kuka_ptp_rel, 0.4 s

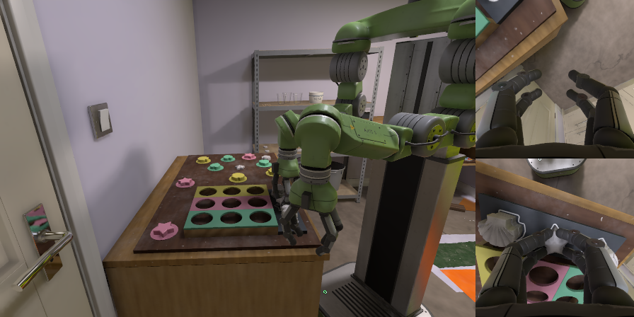R joints -20 -24 83 45 47 -131 -17, 460 -61 55, 1 0 -100, 10 100 0, 3, tips 18 -10 146, 18 10 145, -18 20 147, -18 -21 147. L joints 0 8 70 27 50 -134 -10, 581 197 105, 0 0 -100, -51 86 0, 41, tips 19 29 146, 18 -29 147, -18 -30 147, -18 29 147. Torso joints 730. Base. Camera 903 541 456, -39 -86 -33, -91 42 -3

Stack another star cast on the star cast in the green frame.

R: PTP_REL {A1 0.13, A2 -0.27, A3 0.10, A4 0.18, A5 0.01, A6 -0.01, A7 -0.12}
R: GRIP(1.3)
R: SET_thumb({thumb_x -0.9, thumb_y -4.9, thumb_z 2.2})
R: SET_index({index_x 0.0, index_y 4.6, index_z 2.2})
R: SET_middle({middle_x 0.0, middle_y 18.7, middle_z 7.8})
R: SET_ring({ring_x 0.0, ring_y -16.6, ring_z 6.3})
L: GRIP(41.0)
